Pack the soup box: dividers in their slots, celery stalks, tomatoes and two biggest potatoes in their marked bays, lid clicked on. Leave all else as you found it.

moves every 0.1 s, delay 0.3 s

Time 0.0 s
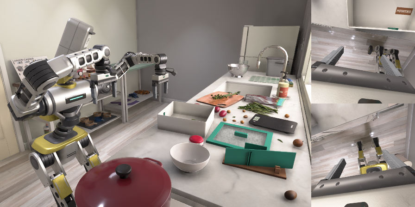C519 R441578486500600500445500416110e406536425 L507595560500600500445500416110e457548611

hold
R500498500 L500498500
R500493500e500493500 L500493500e500493500
R500486500e500485500 L500486500e500486500
R500480500e500480500 L500480500e500480500
R500476500e500478501 L500476500e500478499
R500474500e500478501 L500474500e499477499
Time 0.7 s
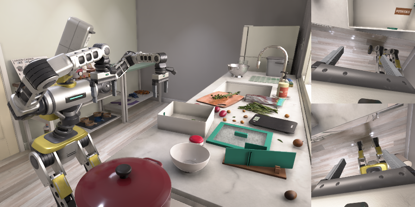C519 R441575486500600500445500416110e405533425 L507592560500600500445500416110e456544611

R500477500e500479500 L500477500e500478499
R500480500e500479500 L500480500e500479500
R500481500e500479500 L500481500e500480500
R500480500e500480500 L500481500e500480500
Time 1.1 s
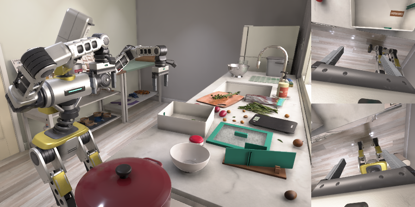C519 R441564486500600500445500417110e405524425 L507581560500600500445500416110e456535611

R500481500e500480500 L500480500e500480500
R500480500e500480500 L500480500e500480500
R500480500e500480500 L500480500e500480500
R500480500e500480500 L500480500e500480500
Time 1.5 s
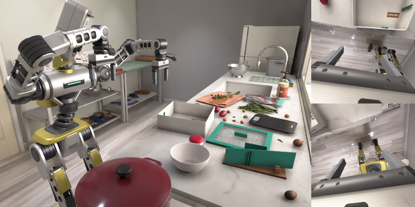C519 R442555486500600500445500417110e405515425 L507573560500600500445500416110e456526611

R500481500e500480500 L500480500e500480500
R500483500e500481499 L500483500e500482501
R500489500e501485498 L500489500e501486502
R500496500
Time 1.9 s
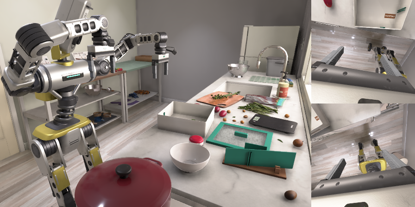C519 R442547486500600500445500416110e405506425 L507564560500600500445500416110e456517611

hold
hold
hold
hold
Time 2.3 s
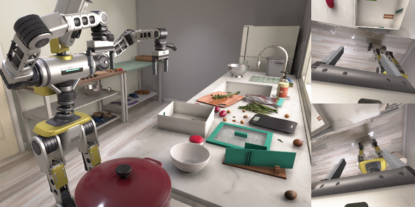C519 R441544486500600500445500416110e406502425 L507561560500600500445500416110e457513611

B502500500
B511500500
B526500500
B540500501
B546500501
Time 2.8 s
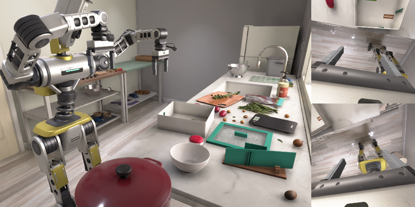C519 R442544486500600500445500416110e407502424 L507561560500600500445500416110e458513610

B541500500
B528500500
B511500500
B500500495
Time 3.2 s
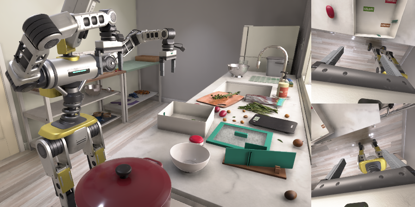C519 R457544476500600500445500416110e422502414 L522561550500600500445500416110e473513601

B497500486
B499500475
R501500498 B500500466
L501500498 B501500457
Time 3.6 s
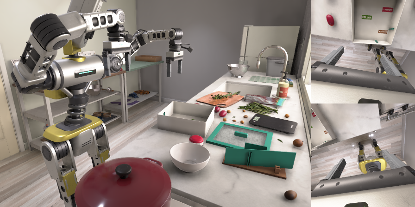C519 R460544473500600500444500417110e423502412 L526561547500600500444500417110e477513598

B500500449
B500500442
R500500499 B500500436
B501500430
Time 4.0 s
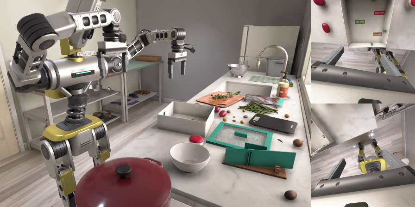C519 R456544466500600500435500424110e411502409 L530561531500600500435500424110e488513587

L500500499 B500500426
L500500499 B500500423
R499500500 B500500421
L500500500 B500500420
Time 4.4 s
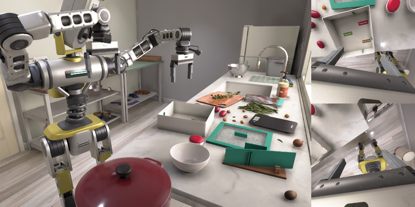C519 R447544455500600500421500438110e391502408 L533561504500600500421500438110e504513566

B500500420
B500500421
B500500424
B500500429
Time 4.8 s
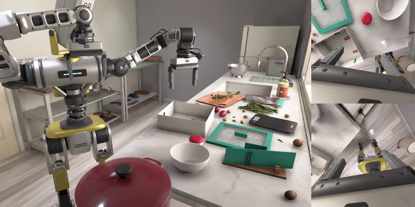C519 R434544444500600500409500459110e368502413 L529561471500600500409500459110e516513538

B500500434
B500500440
B500500447
B500500454
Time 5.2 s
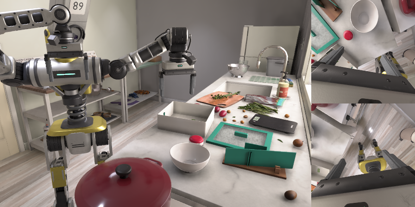C519 R420544437500600500402500481110e349502421 L518561442500600500402500481110e520513511

R501500500 L501500501 B500500463
B500500472
B500500481
B500500491
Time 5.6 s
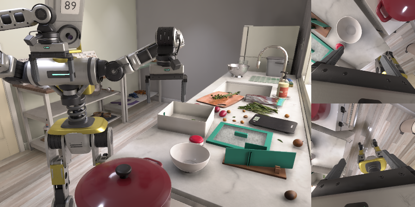C519 R409544435500600500400500496110e338502429 L507561424500600500400500496110e520513493

L501500501
R501500501
hold
hold
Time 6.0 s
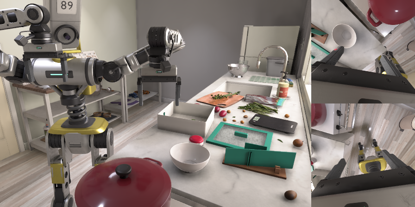C519 R406544434500600500400500501110e335502431 L504561419500600500400500501110e520513489

hold
hold
L503500500500499500500
L507500499499497500500
L513500497497494500500
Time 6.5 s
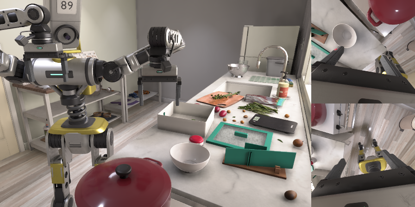C519 R406544434500600500400500501110e335502431 L504561420500600500400500501110e520513490

L520500496496490500500
L526501496495488500500
L531502496494485500500
L536503496494483500500
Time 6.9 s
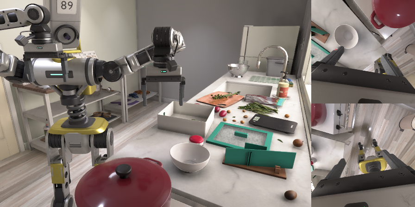C519 R406544434500600500400500501110e335502431 L509561419500600496400500492110e521516491

L541506498494481500500
L544509499494480500500e505516509
L546511500494479500500e506520506
L548515502495478501500e505519505
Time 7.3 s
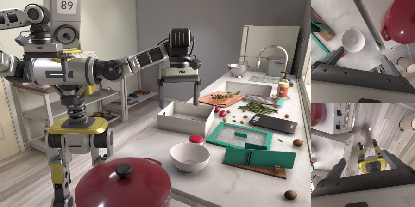C519 R406544434500600500400500501110e335502431 L525563417502599487406497467110e523520495

L548518504496477500500e505521503
L547521505496478499500e505521501
L545524505497478499500e504520499
L542525505498479499500e503520497
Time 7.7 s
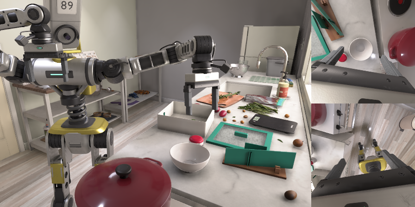C519 R406544434500600500400500501110e335502431 L546569418506598481422493438110e525529497

L539525505499480498500e503518493
L537524505500481497500e502516493
L534522505501483497500e502513489
L530519504501485496500e502510489
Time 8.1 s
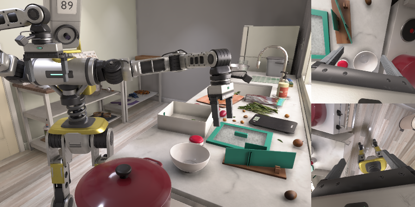C519 R406544434500600500400500501110e335502431 L564580421514597481445491417110e526538496

L527516504501486495500e502509490
L525512504501487495500e501507490
L522509503501489495500e501505489
L520507503501491495500e500503490
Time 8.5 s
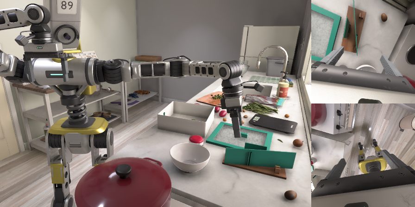C519 R406544434500600500400500501110e335502431 L578588423523596486466495406110e527543491

L517504503501492495500e500502492
L514502503501493495500
L510501502501495496500
L507500501501497498500
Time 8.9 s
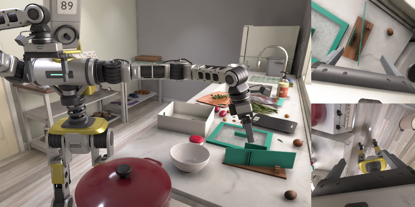C519 R406544434500600500400500501110e335502431 L587591425531595492480498402110e527545487

L505499501500498499500
L502500500500499499500
hold
hold
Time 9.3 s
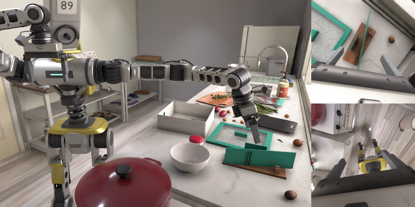C519 R406544434500600500400500501110e335502431 L590592425535594495486500401110e527545485

hold
L500500500500500500460
L500500500500500500460
L500500500500500500460
L500500500500500500460
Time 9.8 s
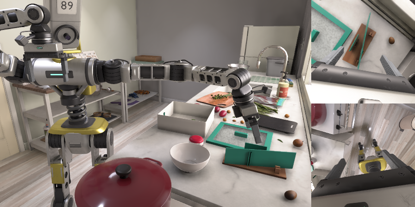C519 R406544434500600500400500501110e335502431 L590592425536593495486500401110e527545485

L500500500500500500463
hold
L501504500
L505513499
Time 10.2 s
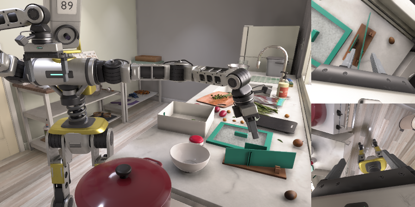C519 R406544434500600500400500501110e335502431 L591592425536593495486500401024e527545485

L510524498
L514535497
L516539497
L514535498
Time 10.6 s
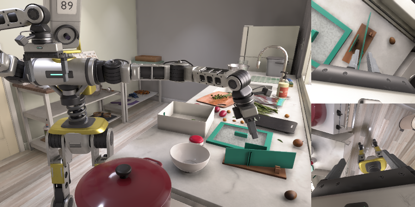C519 R406544434500600500400500501110e335502431 L592596425536593495486500401024e527546483

L511527499
L507517500
L503508499
L501503500
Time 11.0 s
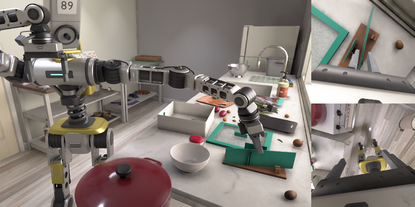C519 R406544434500600500400500501110e335502431 L598611424535593495486500401024e525552473

hold
hold
L500499500500500500476
hold
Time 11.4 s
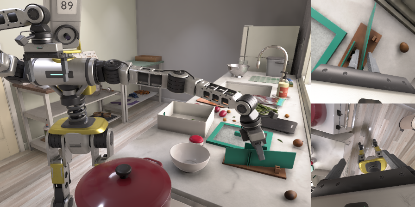C519 R406544434500600500400500501110e335502431 L600615424536593495486500401024e524553471

hold
hold
hold
hold
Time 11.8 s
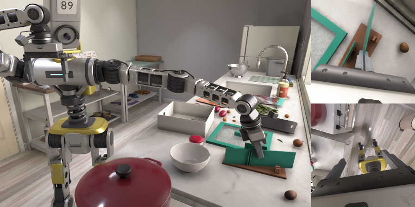C519 R406544434500600500400500501110e335502431 L600614424536593495486500401002e524553471

L500491499
L500479499
L500464500
L500453500
L500452500
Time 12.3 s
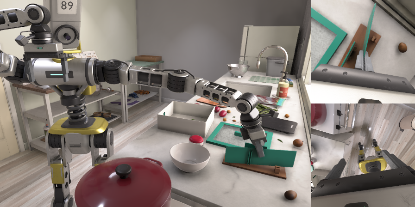C519 R406544434500600500400500501110e335502431 L600610424536593495486500401002e525552472

L500457500
L500470500
L500482500
L500493500
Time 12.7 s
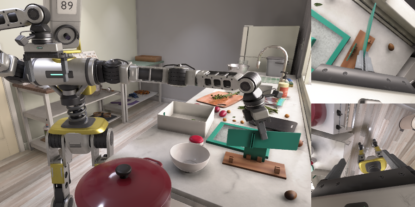C519 R406544434500600500400500501110e335502431 L600590424535593495486500401002e525547472

L500498500
hold
hold
B500500501
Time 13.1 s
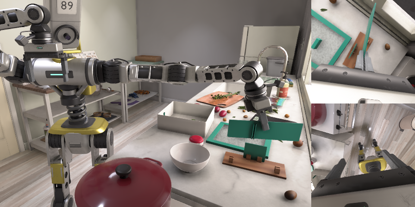C519 R406544434500600500400500501110e335502431 L600585424536593495486500401002e525545472

B500500509
B500500524
L501501502 B500500540
B500500553
R501500501 L501500502 B500500562
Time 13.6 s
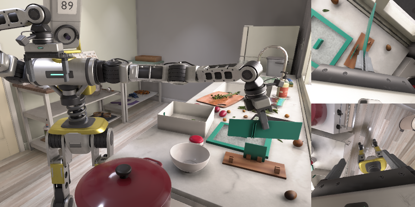C519 R408544434500600500400500498110e338502429 L602585430536593496489500401002e526545476

B500500567
L500500501 B500500567
B500500562
R500500500 B500500553
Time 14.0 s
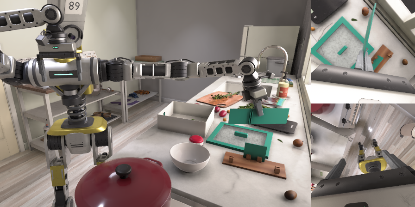C519 R421544438500600500402500480110e352502420 L612586469536593503507500400002e529545500

B500500540
L500499498 B500500524
hold
R499500499 L499500497
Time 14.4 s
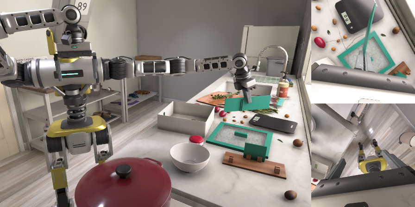C519 R431544443500600500407500464110e366502414 L615586505535593508524500403002e527545521

R499500499
L500500500
hold
hold
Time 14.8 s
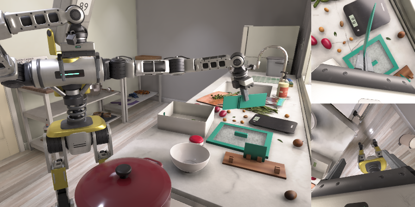C519 R432544443500600500407500463110e367502413 L614586507535593509525500403002e527545523

hold
L492500501500502500500
L483501502500505500500
L472501505500507500500
L464501505500509500500
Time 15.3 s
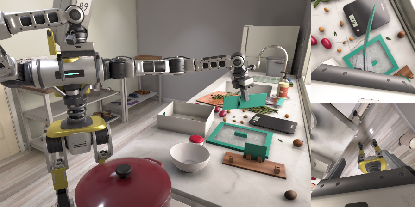C519 R432544443500600500407500463110e367502413 L614586507535593509525500403002e527546525

L456502505500511501500
L451503505499513501500
L449503506499513501500
L448503506500513501500e470490539
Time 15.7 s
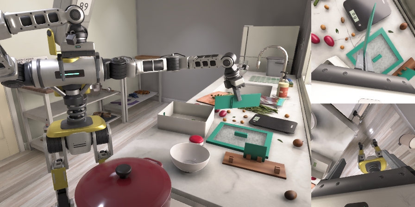C519 R432544443500600500407500463110e368502413 L602586509537593506513501401002e519541547

L448503506500513501500e470496535
L448503506500513501500e468495532
L448503506500514501500e467495529
L448502506500514501500
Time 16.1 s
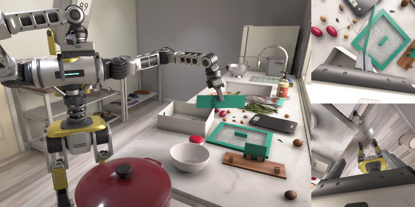C519 R432544443500600500407500463110e368502413 L580587511537593498494501400002e506537564

L449502506500513501500
L450503506500513501500
L458505504499511501500
L471509503499507501500
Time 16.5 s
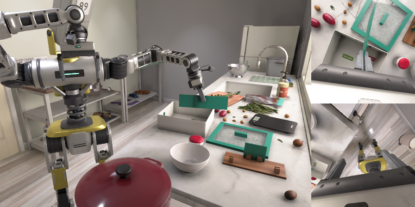C519 R432544443500600500407500463110e368502413 L557588513535593491474501404002e491535576

L485510502500504501500
L495507500e497504502
L499504500
hold
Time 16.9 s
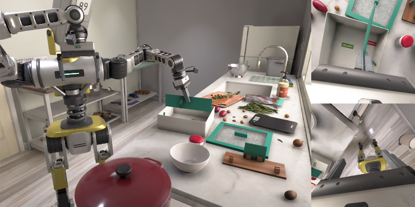C519 R432544443500600500407500463110e368502413 L541591515533593486461500408002e481534581

hold
L501500500
L501506500
L500512500499500500500
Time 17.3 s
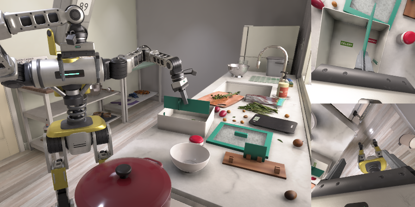C519 R432544443500600500407500463110e367502413 L541593515533593486460500408002e481535581

L500516500
L500517500
L500517500
L500517500
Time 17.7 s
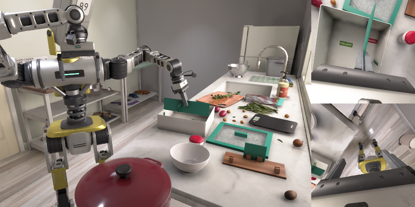C519 R432544443500600500407500463110e367502413 L541597515533593485460499408002e481536581

L500520500e503507500
L500524500
L500526500
L500526500
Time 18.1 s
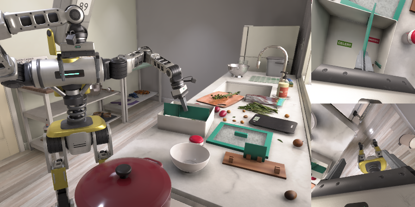C519 R432544443500600500407500463110e367502413 L541605515533593485460499408002e483538581

L501522500
L502518499
L502513499
L503515499
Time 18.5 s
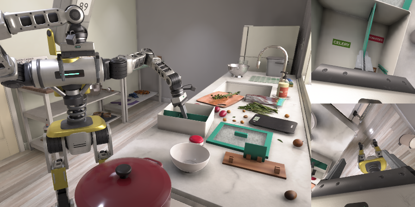C519 R432544443500600500407500463110e367502413 L541616515533593485460499408002e486540580

hold
L503516500
hold
hold
L502511500e499508501
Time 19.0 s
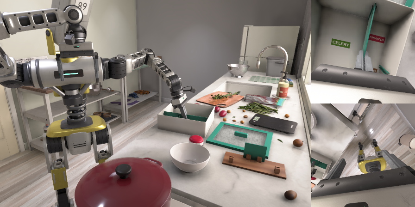C519 R431544443500600500407500463110e368502413 L541616515533593485460500408002e487539579

L501507500e498504502
L500504500e498500502
L500502500500500500520e499500501
hold
hold
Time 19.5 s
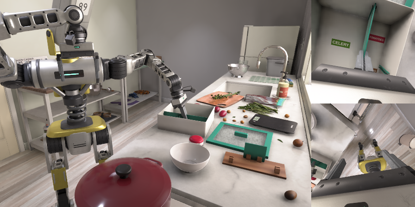C519 R432544443500600500407500463110e368502413 L541616515533593485460500408002e486540580

hold
hold
L500499500
hold
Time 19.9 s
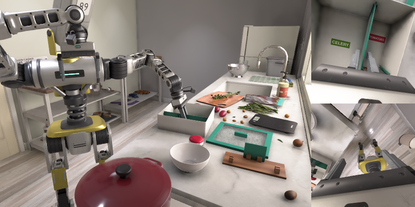C519 R432544443500600500407500463110e367502413 L541616515533593485460500408022e486540580

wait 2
L500490500
L501479500
L503465496
L507457489499501500500e502493498
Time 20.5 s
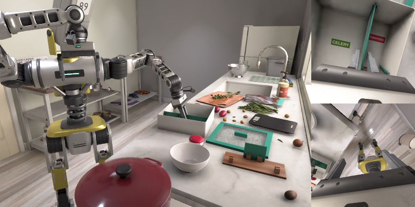C519 R432544443500600500407500463110e368502413 L541615515533593485460500408022e485540580

L517466475499501499500e521500489
L527481463499502498503e538505479
L533494455499502498500e546505470
L533502453499502498500e546507464
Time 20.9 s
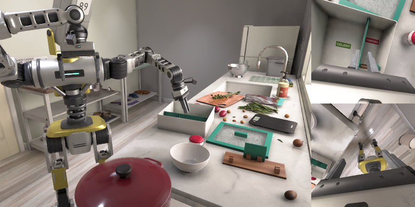C519 R432544443500600500407500463110e368502413 L543600512533593484459499409022e488537578

L532504453499502497500e542509461
L533504454499502497500
L533505454499502497500
L533505454499502497500
